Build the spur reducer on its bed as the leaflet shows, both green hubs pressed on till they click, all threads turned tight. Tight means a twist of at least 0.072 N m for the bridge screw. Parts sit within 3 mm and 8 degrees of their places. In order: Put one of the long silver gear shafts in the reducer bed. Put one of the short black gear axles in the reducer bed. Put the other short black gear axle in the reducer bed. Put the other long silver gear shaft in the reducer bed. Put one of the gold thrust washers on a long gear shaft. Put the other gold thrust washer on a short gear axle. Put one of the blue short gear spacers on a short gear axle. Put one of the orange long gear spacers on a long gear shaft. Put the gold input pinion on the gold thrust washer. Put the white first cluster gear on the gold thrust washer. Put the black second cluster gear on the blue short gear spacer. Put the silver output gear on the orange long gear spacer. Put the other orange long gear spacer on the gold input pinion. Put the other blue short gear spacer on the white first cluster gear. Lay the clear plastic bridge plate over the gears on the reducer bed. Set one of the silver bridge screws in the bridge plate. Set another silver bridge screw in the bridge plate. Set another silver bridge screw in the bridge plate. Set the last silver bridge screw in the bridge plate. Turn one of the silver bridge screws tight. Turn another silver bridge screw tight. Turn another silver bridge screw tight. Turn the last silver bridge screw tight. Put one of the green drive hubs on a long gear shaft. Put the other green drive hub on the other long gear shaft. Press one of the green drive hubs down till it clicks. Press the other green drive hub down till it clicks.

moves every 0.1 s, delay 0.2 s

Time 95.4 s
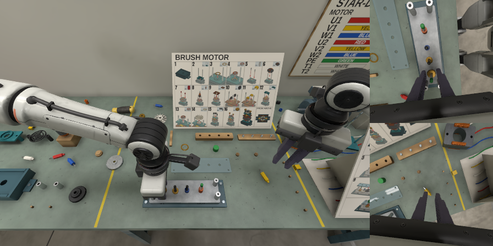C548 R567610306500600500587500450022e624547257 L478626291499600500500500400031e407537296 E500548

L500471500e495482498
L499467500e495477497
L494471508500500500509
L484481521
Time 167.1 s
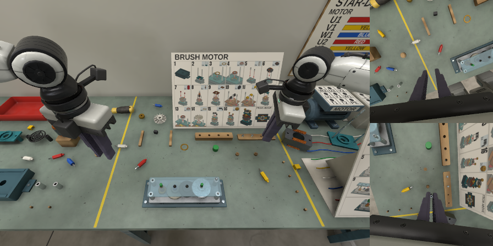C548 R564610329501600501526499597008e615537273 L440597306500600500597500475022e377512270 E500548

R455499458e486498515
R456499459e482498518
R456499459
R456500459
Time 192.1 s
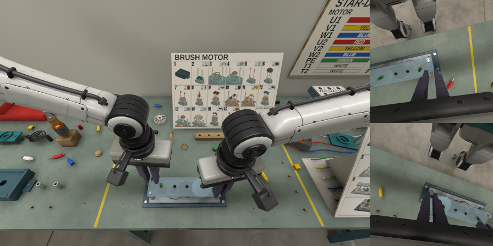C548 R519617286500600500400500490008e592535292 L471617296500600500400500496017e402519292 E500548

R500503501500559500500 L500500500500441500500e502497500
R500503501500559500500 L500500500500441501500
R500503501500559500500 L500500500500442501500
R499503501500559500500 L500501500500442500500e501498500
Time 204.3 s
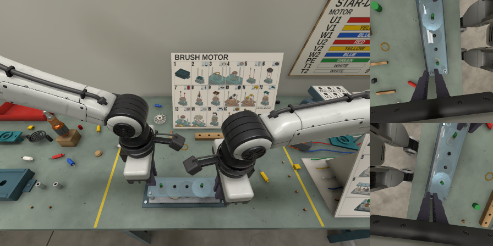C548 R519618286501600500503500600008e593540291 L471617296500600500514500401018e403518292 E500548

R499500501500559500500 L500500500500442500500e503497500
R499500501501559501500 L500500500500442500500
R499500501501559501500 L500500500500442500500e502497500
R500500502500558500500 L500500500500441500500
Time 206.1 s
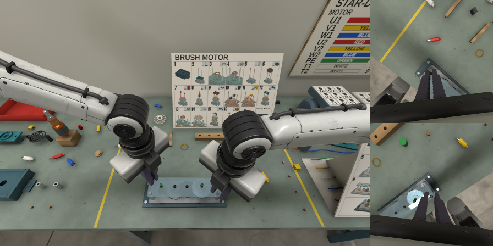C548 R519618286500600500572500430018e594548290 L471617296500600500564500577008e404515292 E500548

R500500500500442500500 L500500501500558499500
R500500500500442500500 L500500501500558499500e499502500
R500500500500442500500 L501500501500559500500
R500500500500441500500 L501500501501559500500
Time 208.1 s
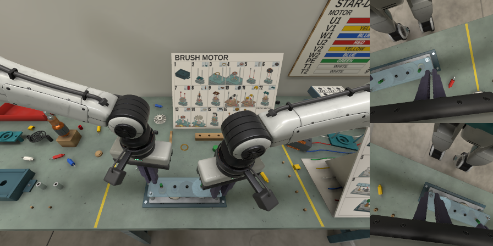C548 R519618286500600500403500475018e592535292 L471618296500600500401500514008e403520292 E500548

R500500500500466500500 L500500501500534500509e499498500
R500500500500488500500 L500500501500512499500
hold
L500500500
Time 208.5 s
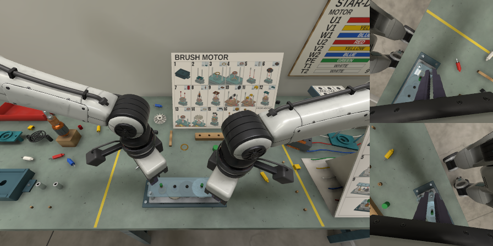C548 R519618286500600500445500416018e592533292 L471618296500600499437500578008e403520292 E500548

R500500501
R500500501500504500500 L500500500500496500500
R500500501500525500500e501498500 L500500500500475500500
R500500501501547500500 L500500500500453500500
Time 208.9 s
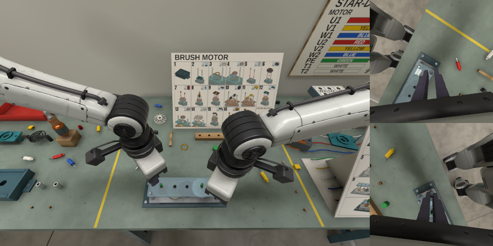C548 R519618286500600500445500416008e592533292 L471617296500600500436500577017e402519292 E500548

R500500501501557500500 L500500500500444501500
R500500501500559500500 L500500500500442501500e502499501
R500500501500558500500 L500500500500441500500
R500500501501558500500 L500500500500441500500e502498500
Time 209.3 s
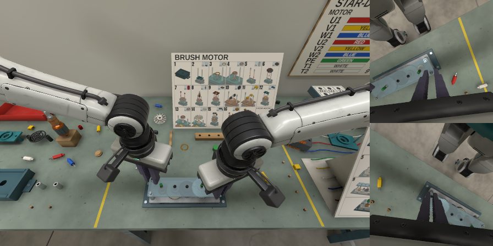C548 R519618286500600500404500471008e592534292 L471617296500600500402500519017e402520292 E500548

R500500501501559500500 L500500500500441500500
R500500501500559500500e501504498 L500500500500442500500e501497499
R500500501500558500500 L500500500500442500500
R500500501501558500500 L500500500500441501500
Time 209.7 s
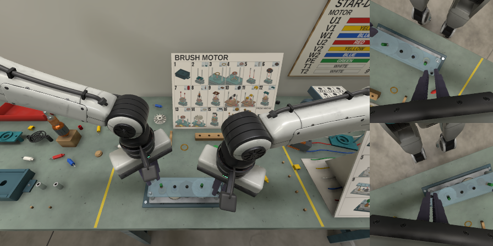C548 R519618286500600500418500557008e592537292 L471618296500600500424500435017e402519292 E500548

R500500501501559500500 L500500500500441501500e503497501
R500500501500559500500 L500500500500442500500
R500500501500558501500e501504499 L500500500500442500500e501497500
R500500501500558500500 L500501500500441500500
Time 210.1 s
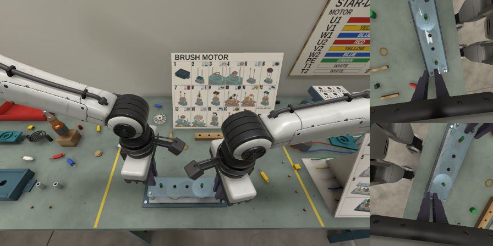C548 R519618286501600500492500600008e593539291 L471617296500600500503500400017e403518292 E500548

R500500501500559500500 L500500500500441500500e503498500
R500500501500559500500 L500500500500442500500
R500500501501558500500 L500500500500442500500e502497500
R500500501501558500500 L500500500500441500500
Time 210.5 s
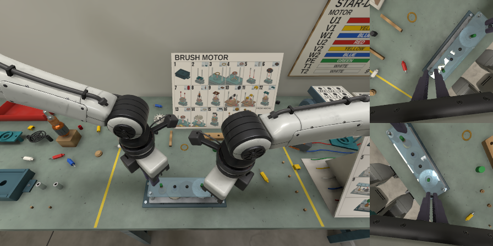C548 R519618286500600500573500569008e593542291 L471617296500600500579500439017e403517292 E500548

R500500501500559500500e502505499 L500500500500441500500
R500500501500559501500 L500500500500441500500e503498500
R500500501501558501500 L500500501500442500500
R500500501501554500510 L500500501500446500483e502498500
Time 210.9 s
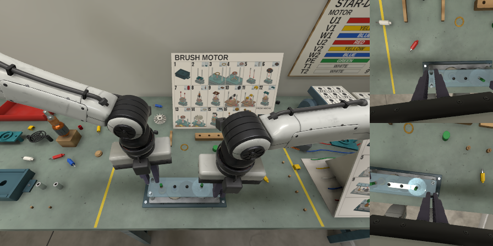C548 R519618286501600500599499487008e593545290 L471618296500600500597500524017e404516292 E500548

R500500501500534500500 L500501500500466500500
R500500501500512500500 L500500500500488500500
hold
hold
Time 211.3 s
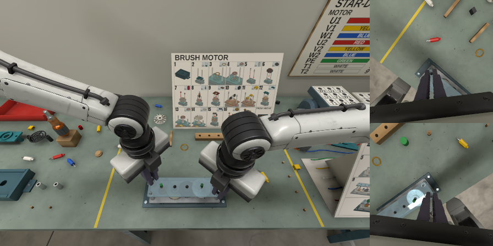C548 R519618286501600500572500431008e593548290 L471618296499600500564500577008e405515292 E500548

hold
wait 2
R500500500500475500500 L501500501500525499500
R500500500500451500500 L501500500500550499500e499500499
R500500500500443500500e501492501 L501500500500558499500
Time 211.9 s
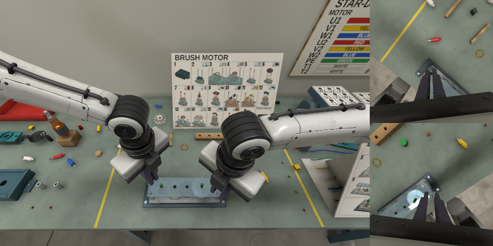C548 R519618286501600500572500431018e593548290 L471618296499600500564501577008e405515292 E500548

R500500499500441500500 L501500500500559500500
R500500500500441500500 L501500500500559500500
R500500500500442500500e499492501 L501500500500558500500
R501500500500442499500 L501500500500558499500
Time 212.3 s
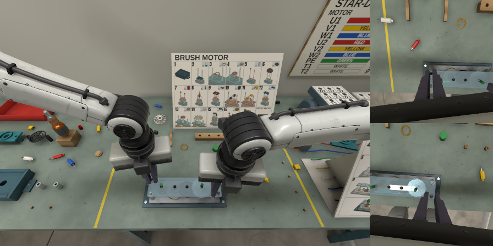C548 R519618286500600501600500504018e594545290 L471618296500600500600500506008e404516292 E500548

R500500500500441499500 L500500500500559499500e498501499
R500500500500441500500 L500500500500559500500
R500499500500441500500 L500500500500558500500
R500500500500442499500e498492502 L500500501500558500500e499501500
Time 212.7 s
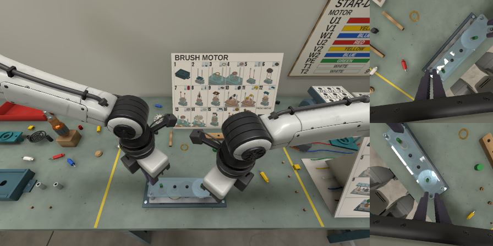C548 R519618286500600500559500580018e593542291 L471618296500600500568500426008e403517292 E500548

R500500500500442499500 L500500501500559500500
R500500500500441500500 L500499501500559500500
R500500500500441500500 L500499501500558500500e499501500
R500500500500442500500 L500499501500558499500
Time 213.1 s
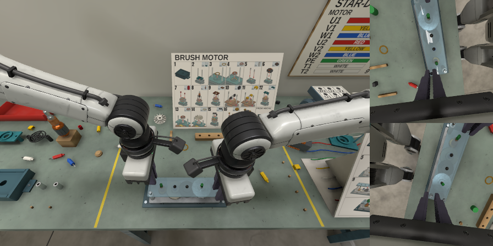C548 R519618286501600500475500597018e593539291 L471618296500600500485500401008e403518292 E500548

R500500500500442500500e499492501 L500499501500559499500e499500499
R500500500500441500500 L500499501500559500500
R500500500500441500500 L500499501501558500500e500500500
R500500500500442500500 L500499501501558499500
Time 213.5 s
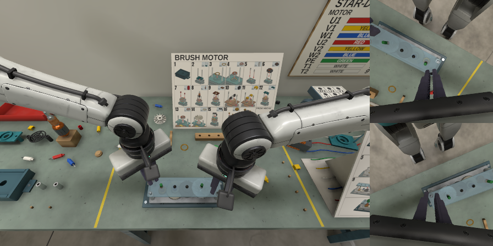C548 R519618286500600500409500541018e592536291 L471618296500600499414500449008e402519292 E500548

R500500500500442500500 L501499501500559499500e500501500
R500500500500441500500 L501499501500559500500
R500500500500445500482 L501499501500555499510e499499499
R500500500500466500500 L501499501500534499509
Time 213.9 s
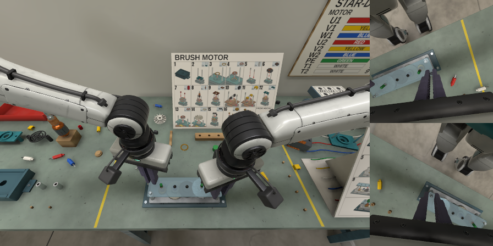C548 R519618286500600500411500455018e592534292 L471618296500600499406500535008e402520292 E500548

hold
hold
R500500501500504500500 L500500500500496500500
R500500501500525500500e501499500 L499501500500476500500
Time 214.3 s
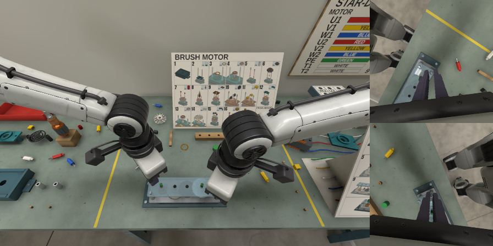C548 R519617286500600500446500416008e592533292 L471617296500600500437500578018e402519292 E500548

R500500501500547500500 L499501499500453500500
R500500500500557500500 L500500499500443501500
R500500500500558500500 L500500500500442501500e503498501
R500500500500558500500 L500500500500441500500
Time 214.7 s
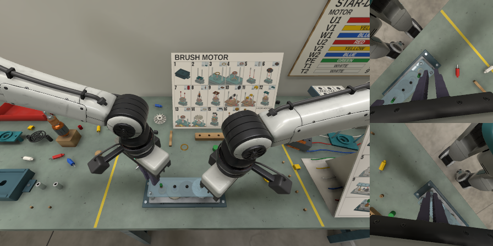C548 R519617286500600500419500441008e592534292 L471617296500600500413500550017e402520292 E500548

R500500500500559500500 L500500500500441500500e502498500
R500500500500559500500 L500500500500442500500
R500500500500558500500e500502501 L500500500500442500500e502498500
R500500500500558500500 L500500500500441500500
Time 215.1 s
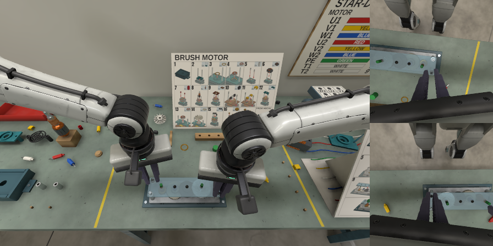C548 R519618286500600500401500515008e592537291 L471618296500600500403500474017e402519292 E500548

R499500500500558500500 L500500500500441501500
R499500501500559500500 L500500500500442501500e501496500
R499500501500559500500 L500500500500442500500
R499500501501559500500e501504500 L500500500500441500500
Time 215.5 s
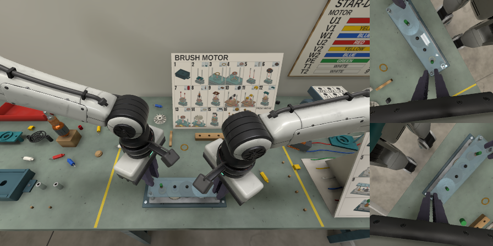C548 R519618286500600500459500591008e593539291 L471618296500600500470500405017e403519292 E500548

R499500501501558500500 L500500500500441500500
R499500501501558501500 L500500500500442500500e502496500
R499500501500559501500 L500500500500442500500
R499500501500559501500 L500500500500441500500
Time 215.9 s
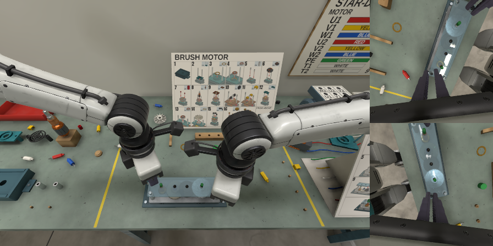C548 R519617286501600500546500589008e593541291 L471617296500600500555500417017e403518292 E500548

R499500501500558500500e501505499 L500500500500441500500e503498500
R500500502500558500500 L500500500500442500500
R500500502501559500500 L500500500500442500500e503498500
R500500502501559500500 L500501500500441500500
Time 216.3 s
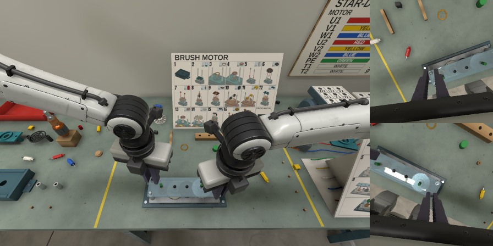C548 R519618286500600500595500531008e593544291 L471618296500600500598500480017e404517292 E500548

R500500502501555500510 L500500501500445500483e500496499
R500500502501534500509 L500500500500466500500
R500500501501512501500
hold
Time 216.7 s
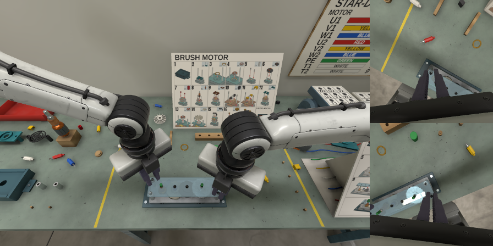C548 R519618286501600500579499438008e593547290 L471617296500600500571500570017e404515292 E500548

hold
hold
hold
hold
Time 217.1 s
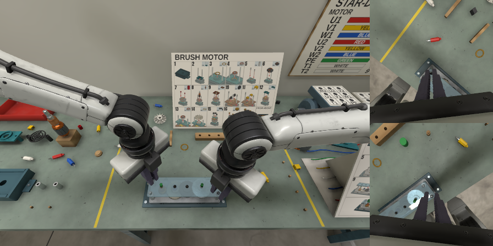C548 R519617286500600501572500430017e594548290 L471617296500600500564500577008e405515292 E500548

R501500500500475499500e499492502 L500500501500524499500
R500500500500450499500 L500500501500549499500
R499499501500442500500 L500500501500558500500
R500500500499442500500 L501500501500558500500e502502501
R501500500500441500500 L501500501500558500500
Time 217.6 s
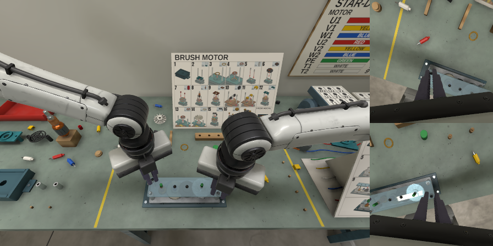C548 R519618286500600501596500472017e593546290 L471618296500600500592500539008e404516292 E500548

R500500500500441500500 L501500501500559500500e500502501
R500500500500442499500 L501500501500559499500
R500500500500442499500 L501500501500559499500e498499499
R500500500500441500500e500492501 L501500501500559499500
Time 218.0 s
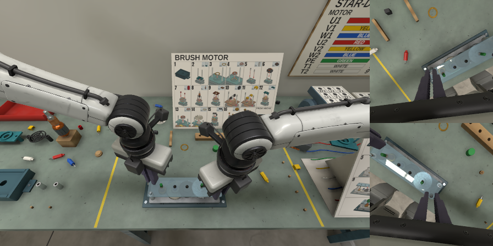C548 R519618286500600500582500557017e594543290 L471618296499600499588500453008e404517292 E500548

R500500500500441500500 L501500501501558500500
R500500500500442500500 L501500501501558499500
R500500500500442500500 L501500501500559499500e499502500
R500500501500441500500 L501500501500559500500
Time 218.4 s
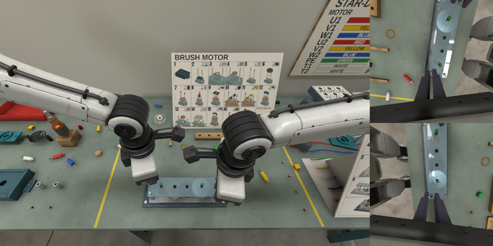C548 R519617286500600500518500598017e593540291 L471618296499600499530500404008e403518292 E500548

R501500500500441500500e498491501 L501500501500559500500
R500500500500441500500 L501500501500559499500
R500500500501441500500 L501500501500558499500e500500500
R500500500500442500500 L501500501500558499500
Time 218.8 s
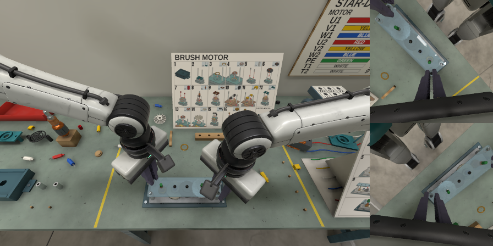C548 R519618286500600500427500568017e593537291 L471618296499600499435499424008e403519292 E500548

R500500500500442500500 L501500501500559499500
R500500501500441500500 L501500501500559499500e498499499
R500500501500441500500 L501499501500558499500
R500500500500442500500e497492501 L501499501501558499500
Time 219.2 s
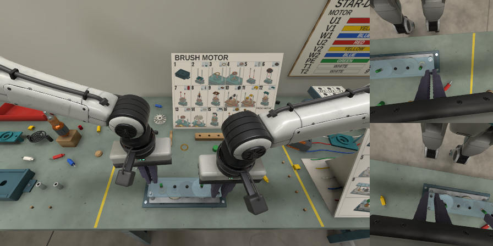C548 R519618286500600500401500486017e592535292 L471618296499600499400499503008e403520292 E500548

R500500500500446500483 L501499501500555499510
R500500500500466500500 L501499501500534499509
R501501500500488500500 L501499501500512499500
hold
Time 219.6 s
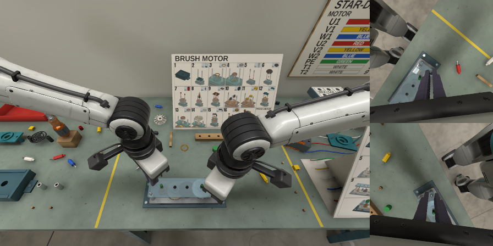C548 R519619286500600500442500418017e591534292 L471619296500600499434500575008e403521292 E500548

R500500500
hold
R500500501500505500500 L499501499500495500500
R500500501500525500500 L499501500500475501500
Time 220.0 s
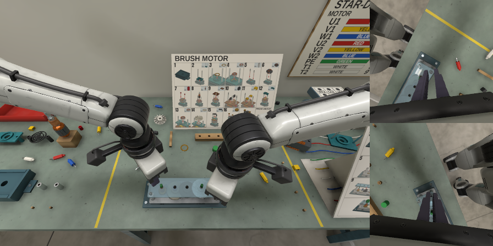C548 R519619286500600500446500416008e591534292 L471618296500600500437501578017e402521292 E500548

R500500500500547500500 L500500500500453501500e502498500
R500500500500556500500 L501500500500444500500
R500500500500558500500e500503500 L500500499500442500500e501498499
R500500500500559500500 L499500500500441500500
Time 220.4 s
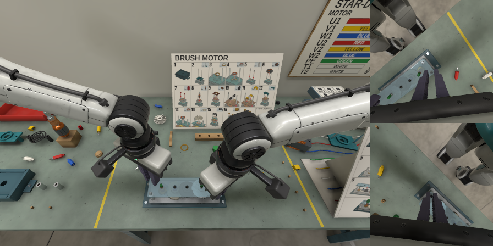C548 R519618286500600500413500450008e592534292 L471618296500600500408500540017e402520292 E500548

R500500500500558500500 L500500500500441501500
R500500500500558500500 L500500500500442501500e503498501
R500500500500559500500 L500500500500442500500
R499500500500559500500 L500500500500441500500e502498500
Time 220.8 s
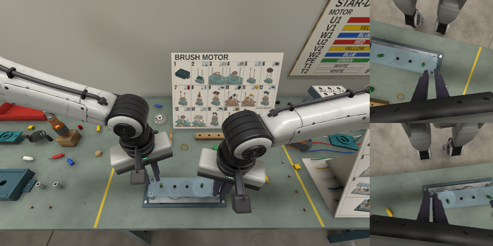C548 R519618286500600500407500536008e592536291 L471617296500600500411500454017e402519292 E500548

R499500500500558500500 L500500500500441500500
R499499500500558500500e500503500 L500499500500442500500e501497499
R499499501500559500500 L500500500500442500500
R499499501501559500500 L500500500500441501500
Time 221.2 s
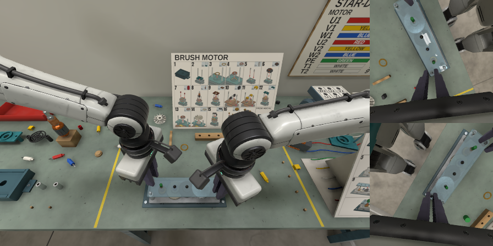C548 R519618286500600500469500595008e593539291 L471618296500600500480500402017e402519292 E500548

R499499501501558501500 L500500500500441501500e503497501
R499499501501558501500 L500500500500442500500
R499499501500559501500e501504499 L500500500500442500500e501497500
R499499501500559500500 L500501500500441500500
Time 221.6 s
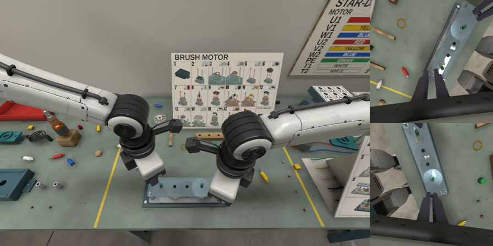C548 R519618286501600500545500589008e593541291 L471617296500600500555500417017e403517292 E500548

R499499501500558500500 L500500500500441500500e502498500
R500499502501558501500 L500500500500442500500
R500499502501559501500 L500500500500442500500e500495499
R500499502500559500500 L500500500500441500500
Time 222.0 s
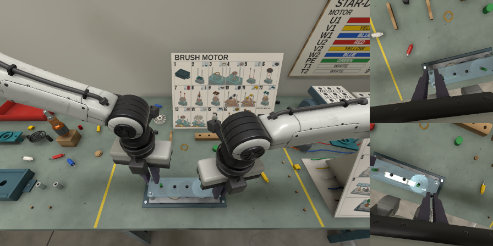C548 R519618286501600500599499510008e593544291 L471617296500600500600500502017e404517292 E500548

R500499502500555500510e501505499 L500500500500445500483
R500499502501534500509 L500500500500466500500
R500499501501512500500
hold
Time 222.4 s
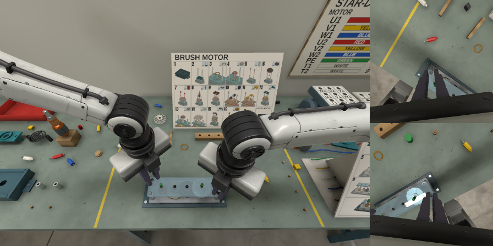C548 R519618286500600499575499434008e593547290 L471617296500600500567500574017e404515292 E500548

L500500500500500500500
hold
hold
hold
hold
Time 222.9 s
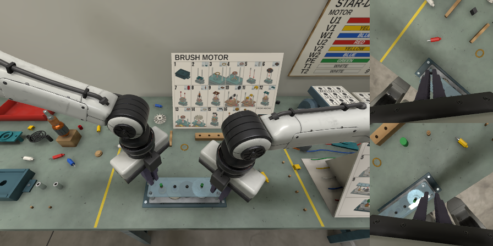C548 R519617286500600500572500431018e593547290 L471617296500600500564500577007e404515292 E500548

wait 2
R500500501500475500500 L500500501500525500500
R500500501500450500500 L500500501500550500500e499502500
R500500500500442500500e499489502 L500500501500558499500
R501500499500442500500 L500500501500558499500
R500500500500442500500 L501500501500559500500e500501501
